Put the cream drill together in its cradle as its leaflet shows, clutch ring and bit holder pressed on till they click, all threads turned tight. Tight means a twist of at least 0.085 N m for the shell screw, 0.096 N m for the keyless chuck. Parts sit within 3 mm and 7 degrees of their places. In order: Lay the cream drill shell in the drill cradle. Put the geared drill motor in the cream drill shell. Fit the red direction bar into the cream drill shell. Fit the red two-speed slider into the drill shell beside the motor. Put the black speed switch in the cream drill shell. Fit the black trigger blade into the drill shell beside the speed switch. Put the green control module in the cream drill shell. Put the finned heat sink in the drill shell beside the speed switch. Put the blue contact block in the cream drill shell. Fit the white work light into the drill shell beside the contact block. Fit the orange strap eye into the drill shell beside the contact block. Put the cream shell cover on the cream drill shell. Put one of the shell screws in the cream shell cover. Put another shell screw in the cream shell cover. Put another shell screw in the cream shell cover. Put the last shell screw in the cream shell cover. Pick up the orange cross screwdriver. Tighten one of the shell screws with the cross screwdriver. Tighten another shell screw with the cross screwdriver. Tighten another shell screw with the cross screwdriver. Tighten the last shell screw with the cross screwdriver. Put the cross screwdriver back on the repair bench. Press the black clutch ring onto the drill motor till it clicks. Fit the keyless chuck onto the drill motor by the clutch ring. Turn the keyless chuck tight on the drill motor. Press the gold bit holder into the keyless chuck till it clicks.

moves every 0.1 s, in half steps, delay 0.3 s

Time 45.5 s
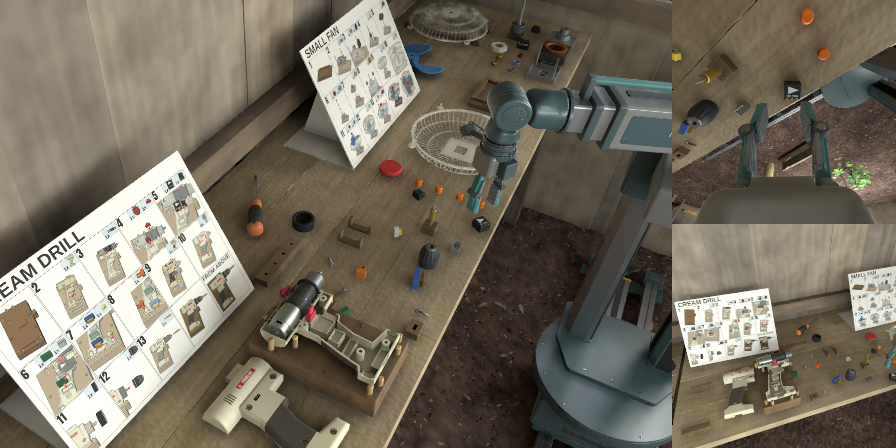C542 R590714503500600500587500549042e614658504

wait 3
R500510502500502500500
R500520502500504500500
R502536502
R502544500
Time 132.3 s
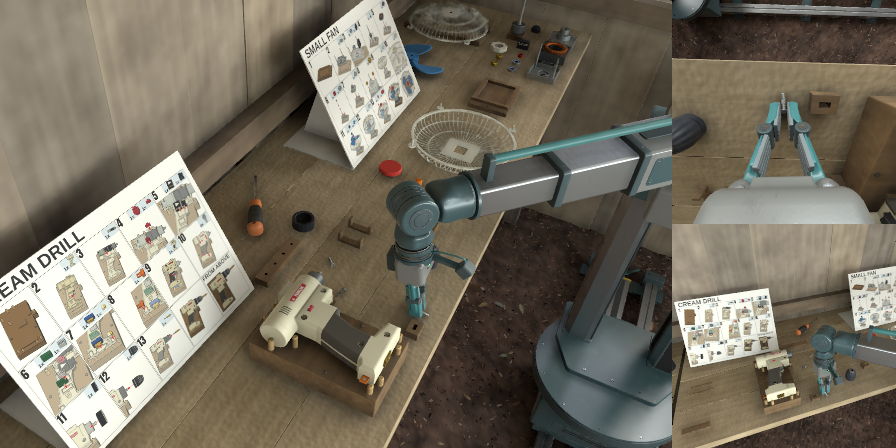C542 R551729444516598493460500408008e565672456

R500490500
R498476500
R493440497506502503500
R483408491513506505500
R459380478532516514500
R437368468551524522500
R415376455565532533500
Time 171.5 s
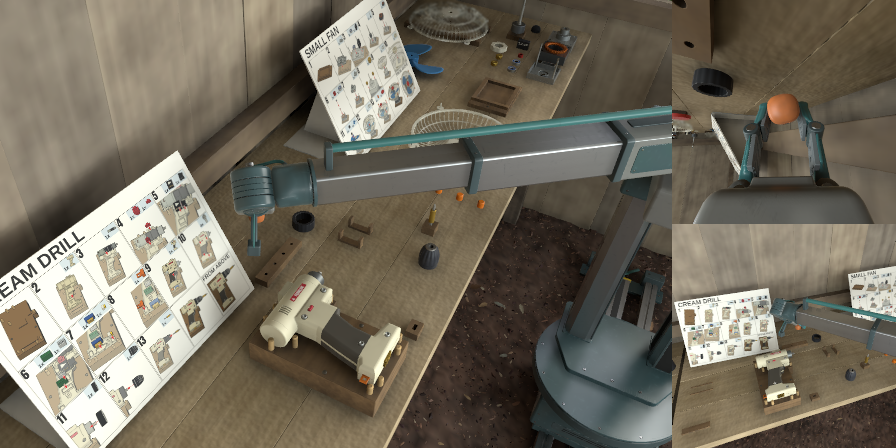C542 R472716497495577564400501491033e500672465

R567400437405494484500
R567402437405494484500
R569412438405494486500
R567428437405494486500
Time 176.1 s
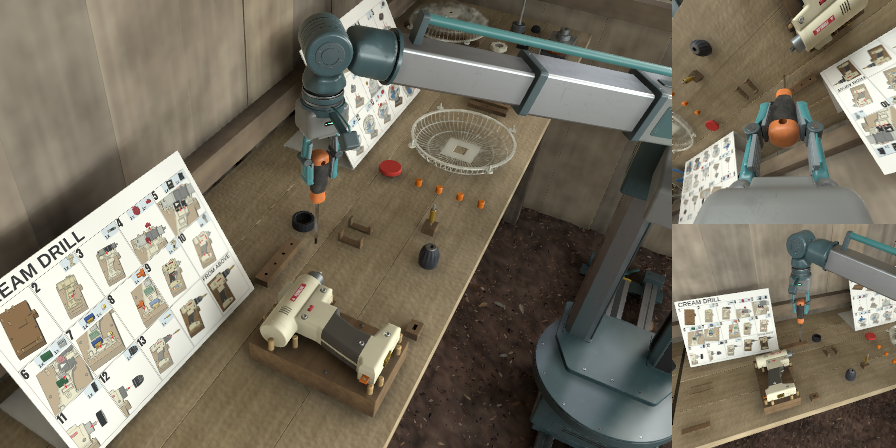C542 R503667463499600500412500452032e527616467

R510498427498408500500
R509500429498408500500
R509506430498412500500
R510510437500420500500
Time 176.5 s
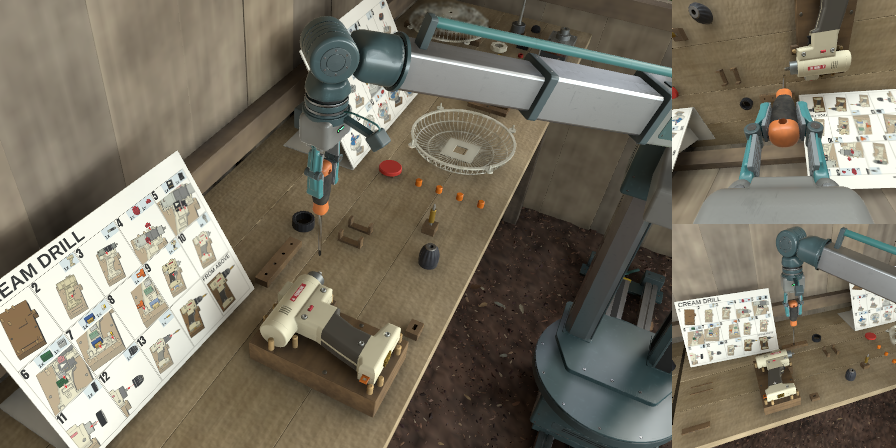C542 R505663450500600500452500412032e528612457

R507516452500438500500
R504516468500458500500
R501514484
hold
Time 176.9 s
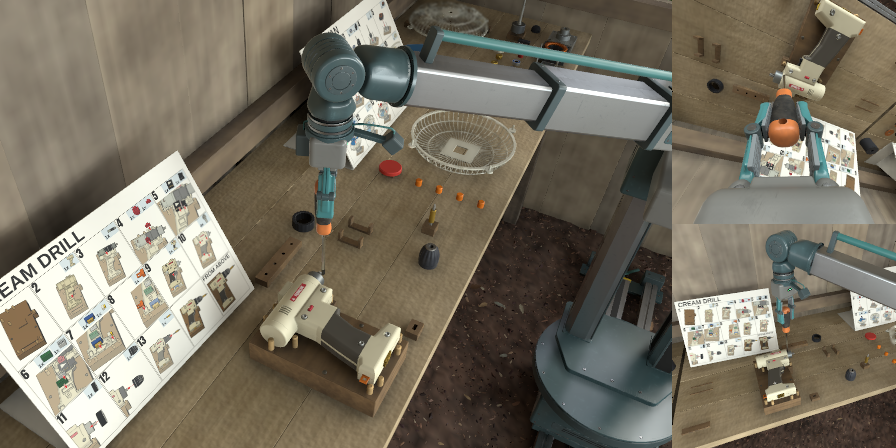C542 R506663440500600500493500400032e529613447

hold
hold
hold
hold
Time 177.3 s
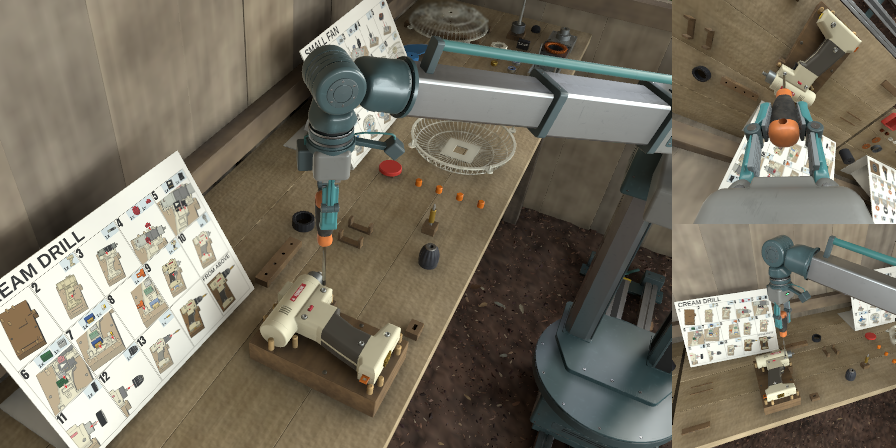C542 R506666436500600500511500401032e529615444

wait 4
R500502498
R500502498500498500500
R500504498
hold
R500504500
R500508500
R500512500
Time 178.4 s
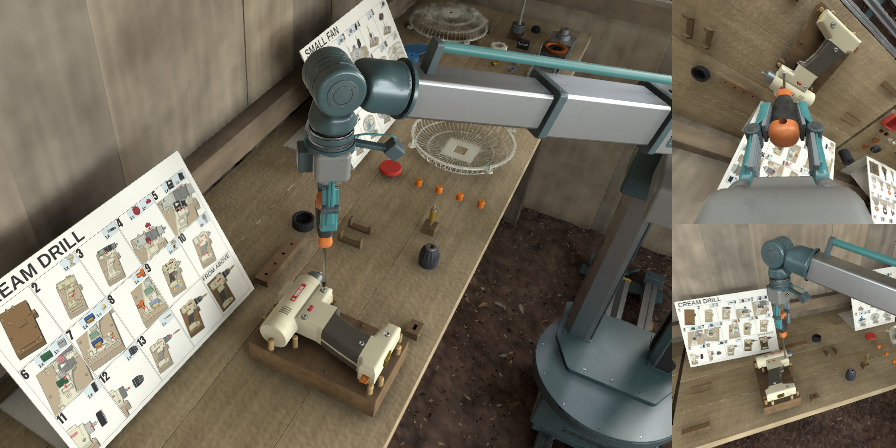C542 R506666435500600500512500401032e529615443

R500510500
R500508500500508500500
R502504500502546500500
R502502500502592500500
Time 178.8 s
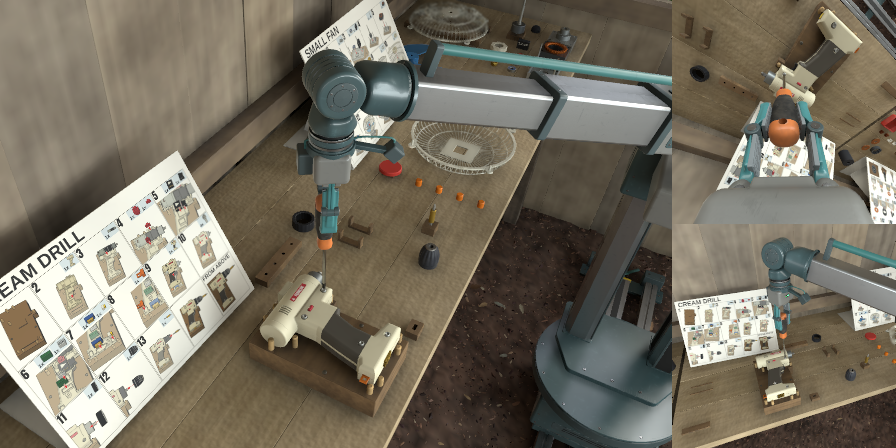C542 R506667435500600500512500401032e529616443

R502504500500628500500
R502504500500646500500
R502504500500650500500
R502504498500652498500
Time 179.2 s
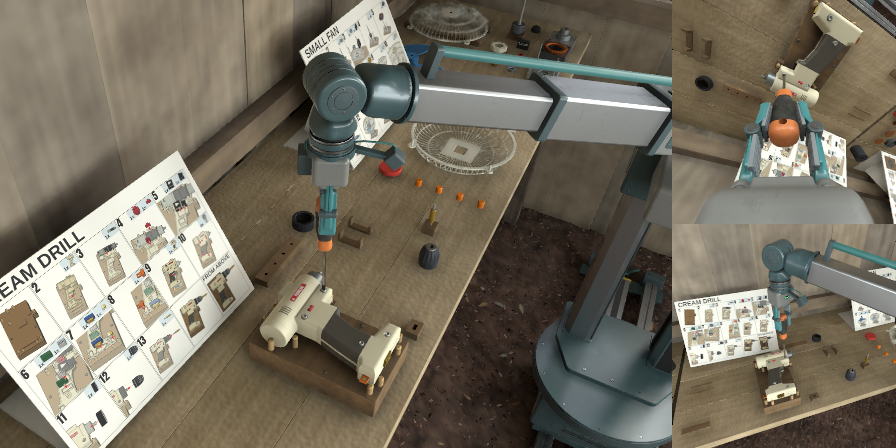C542 R507668435500600500493500400032e530617443

R500504498500652498500
R500504498500652498500
R500502498500652500500
R500502498500652500500
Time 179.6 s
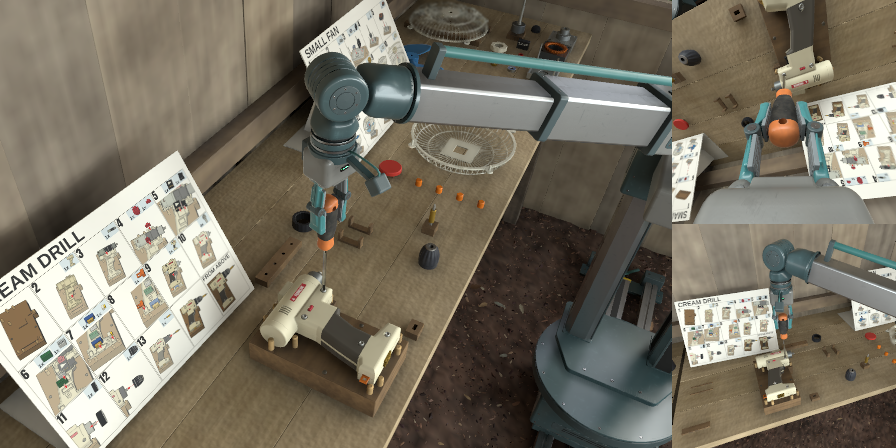C542 R507668435499600500430499428032e530617443

R500502498500652500500
R500502498500652500500
R500502498500652500500
R498502498500652500500
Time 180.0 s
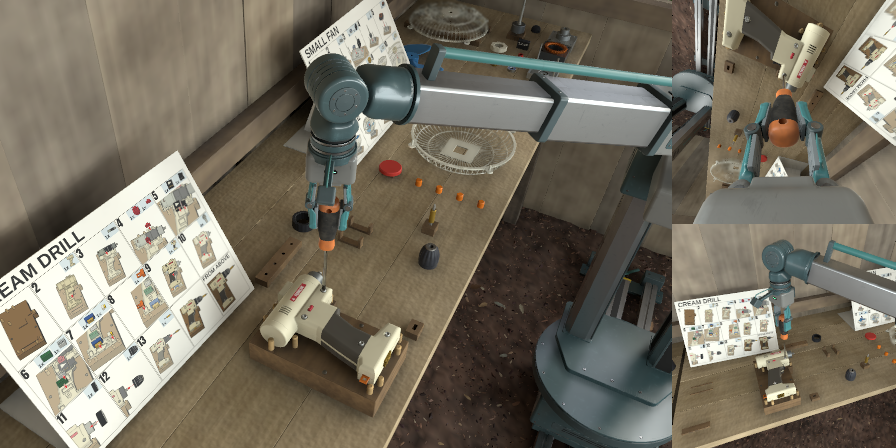C542 R507668435500600500401500514032e530617443

R498502498498652500500
R498502498498652500500
R498502498498650500500
R498502500500650500500
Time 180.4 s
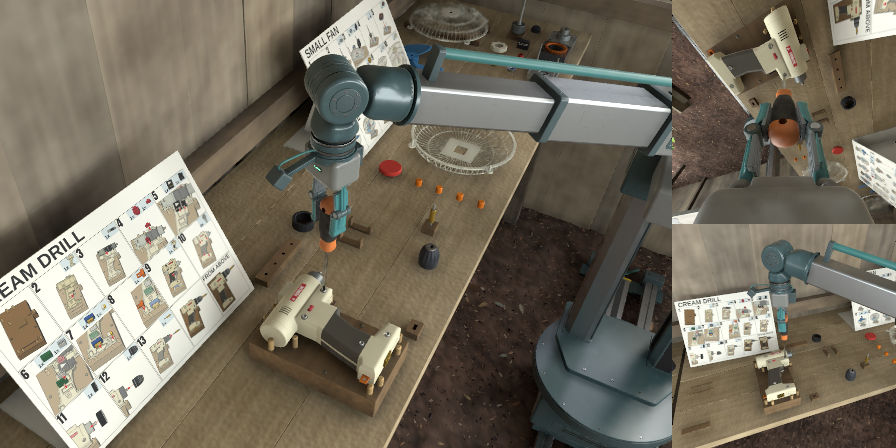C542 R507668435500600500445499583032e530617443

R498502500500650500500
R498502500500652502500
R498502500500652502500
R498502502500652502500
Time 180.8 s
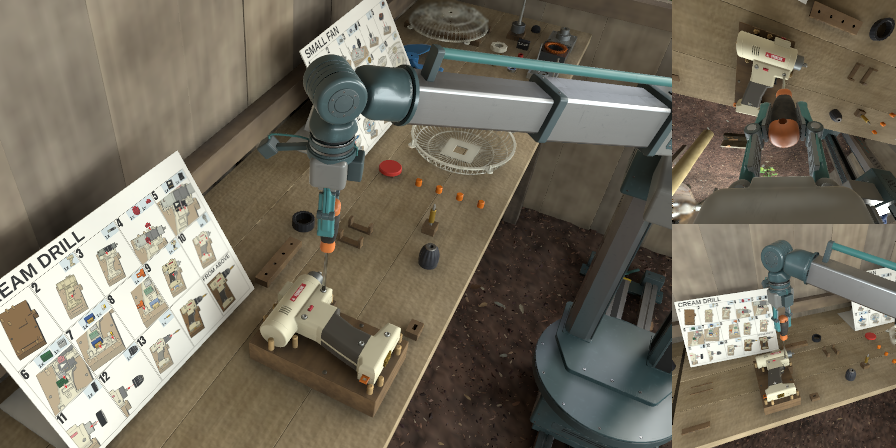C542 R507668435500600500525500597032e529617442

R498502502500652502500
R498502502500652502500
R498502502500652502500
R498502502500652502500
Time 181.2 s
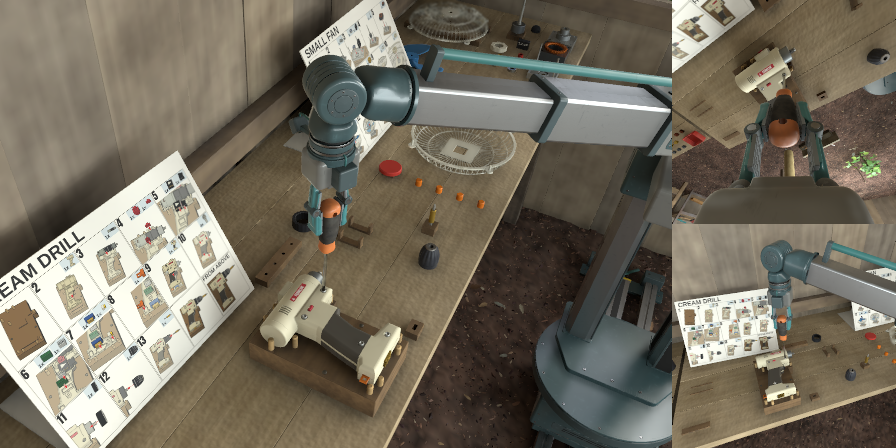C542 R507668435500600500589500546032e529617442

R500502502500652500500
R500502502500644500500
R500502502500604500500
hold
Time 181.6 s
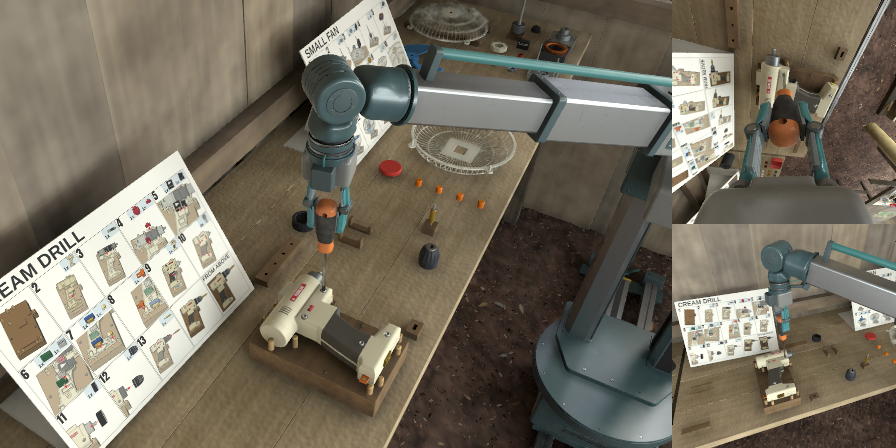C542 R506668435500600500594500465032e529617443

R500502500502522500500
hold
hold
hold
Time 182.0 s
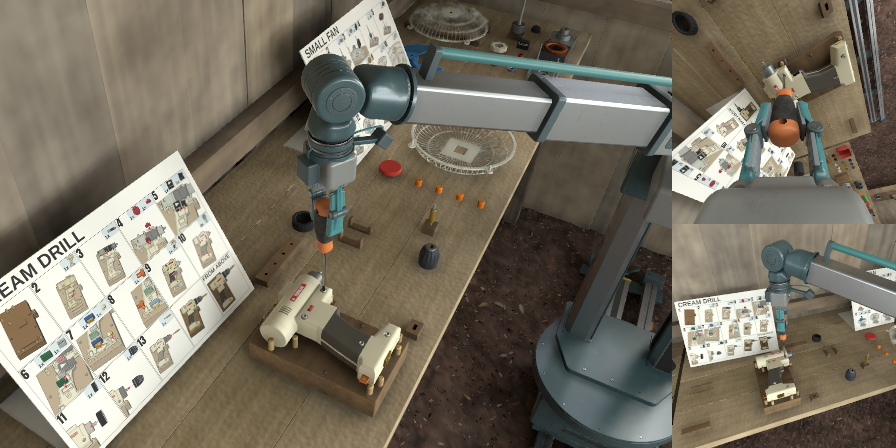C542 R506668435500600500554499416032e529617443

R500496500500496500500
R500492500500492500500
R500492500500488500500
R500494500500478502500
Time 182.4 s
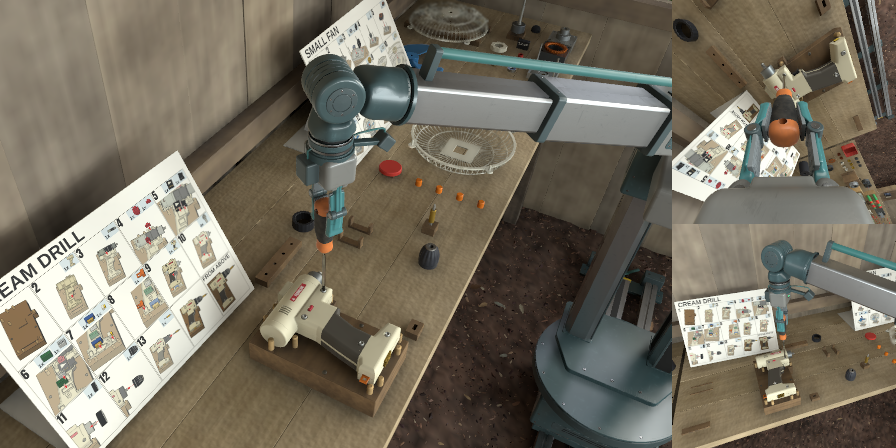C542 R506668435500600500552500414032e529617443

R500498500500440500500
R500500500500396500500
R500498498500362500500
R500498498500348500500
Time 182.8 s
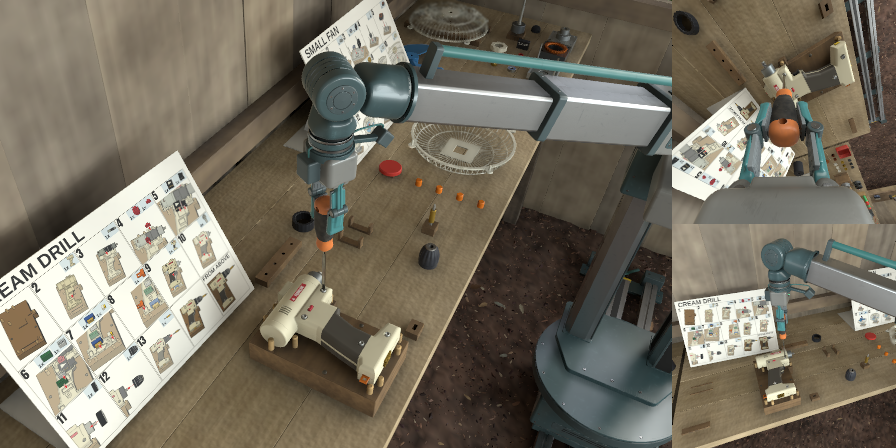C542 R506668435500600500559500419032e529617443

R500498498500342500500
R500500498500342500500
R500500498500340500500
R500500498500340500500
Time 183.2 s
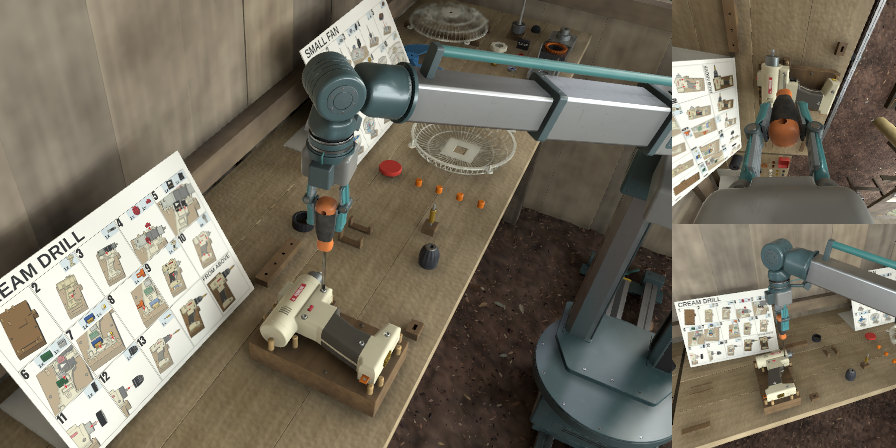C542 R506667435500600500598500478032e529616443

R502500498500340500500
R502500500500342500500
R502500500500342500500
R502500500500342500500
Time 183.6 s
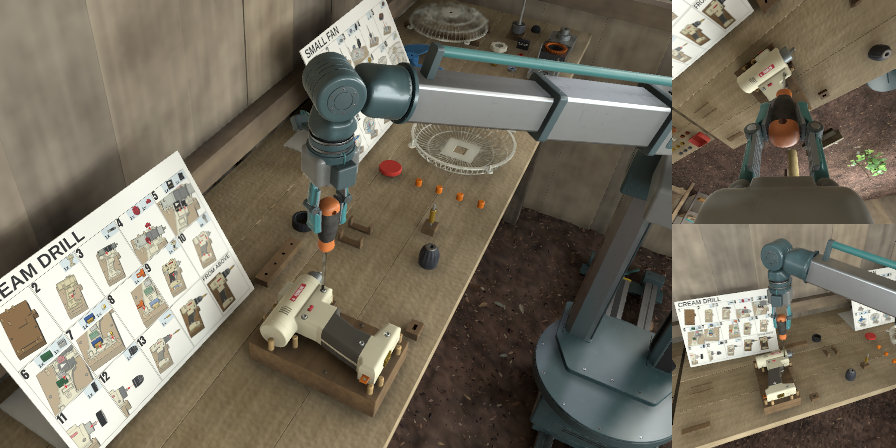C542 R506667435500600500579500561032e529617443

R502500500500340500500
R502498500500340500500
R502498500500340500500
R502498502500340500500
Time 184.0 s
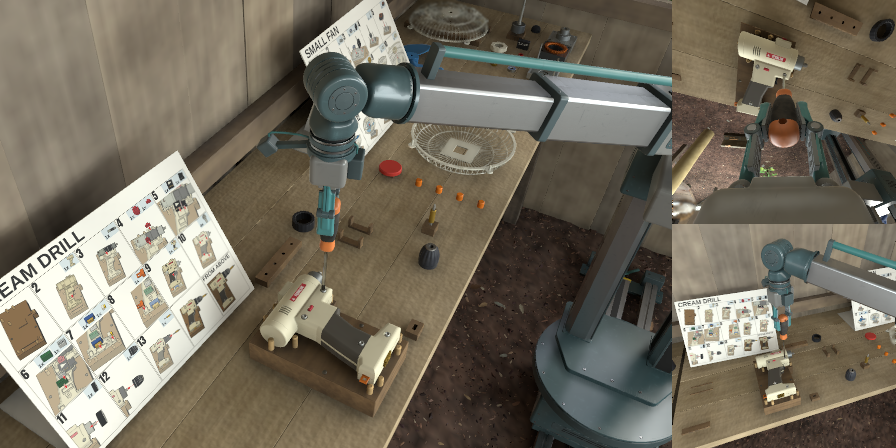C542 R507668435500600500514500599032e530617443

R502500502500340500500
R500500502500340500500
R500500502500340500500
R500500502500342500500
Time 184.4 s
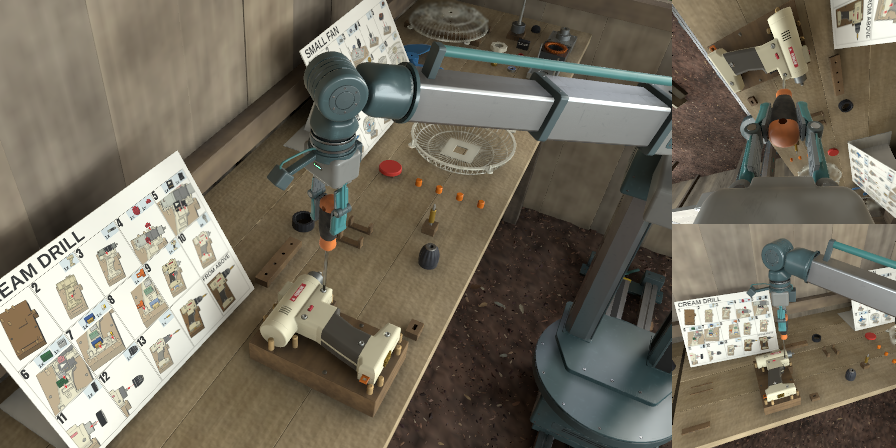C542 R507667435500600500425500566032e530616443

R500500502500342500500
R498500502500348500500
R498504502500388502500
R500508500
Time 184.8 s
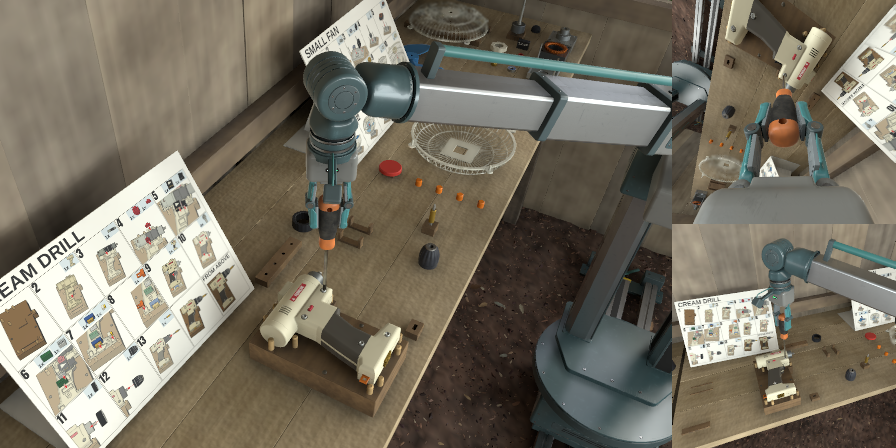C542 R507667435500600500401500484032e530617443

R500508500
R500506500500502500500
R500504500500548500500
R500504498500598498500
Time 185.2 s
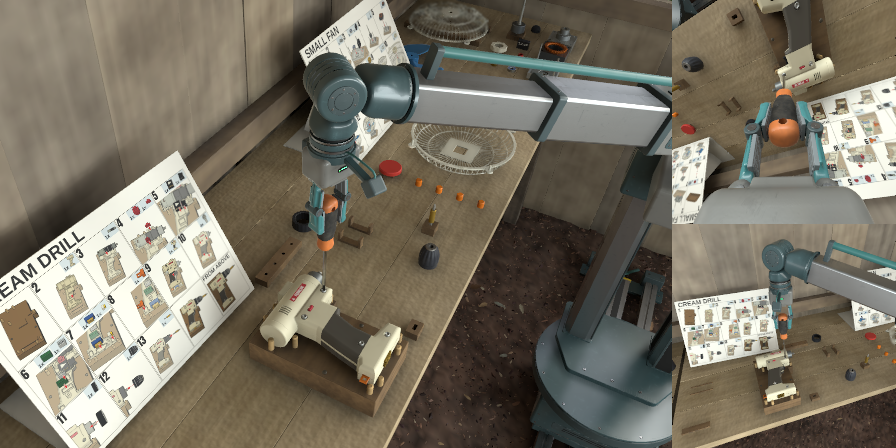C542 R507668435500600500427500432032e530617443

R500504498500638500500
R502502498500656500500
R500502498500660500500
R500502498500662500500
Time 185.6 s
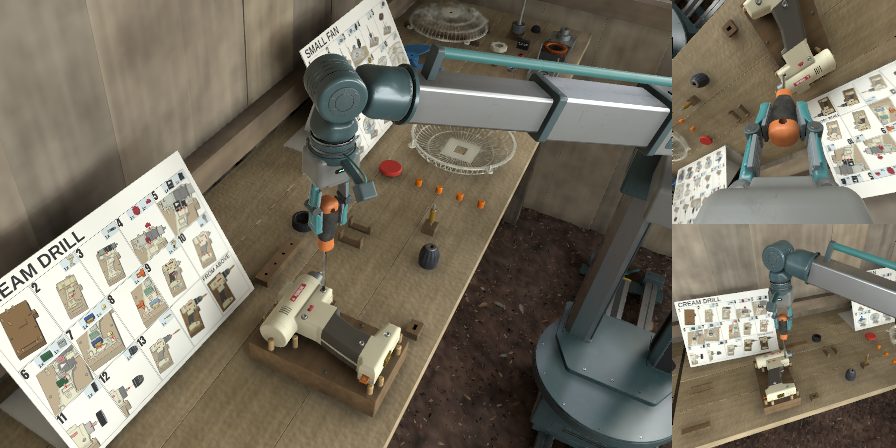C542 R507668435500600500410500455032e530617443

R500502498500662500500
R498502498500662500500
R498504498498662500500
R498502498498662500500
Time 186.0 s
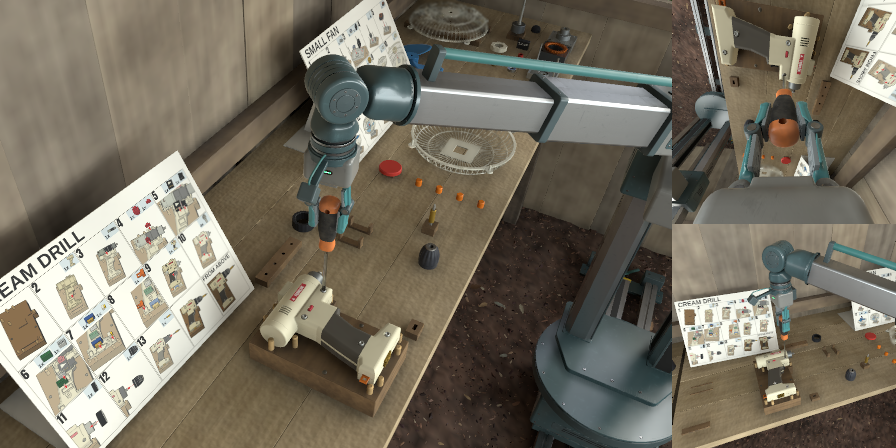C542 R507668435500600500409500541032e530618443

R498502498498662500500
R498502498498664500500
R498502498498664500500
R498502500500662500500
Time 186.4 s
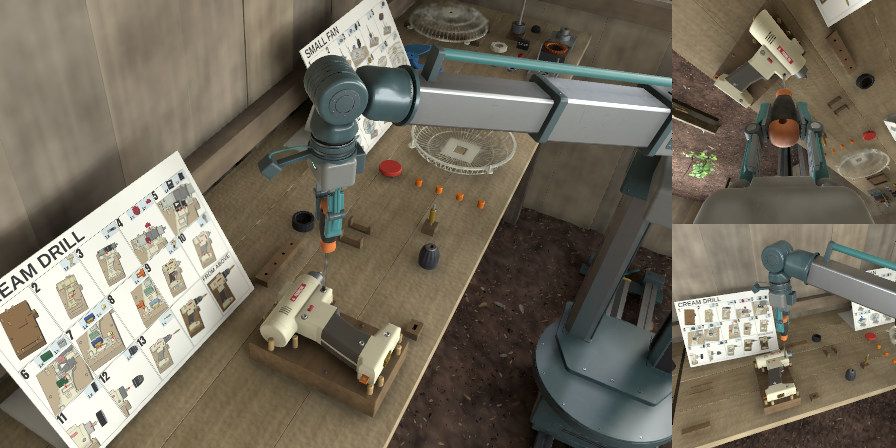C542 R507669435500600500475500597032e530618443

R498502500500662502500
R498502500500662502500
R498502502500662502500
R498502502500662502500
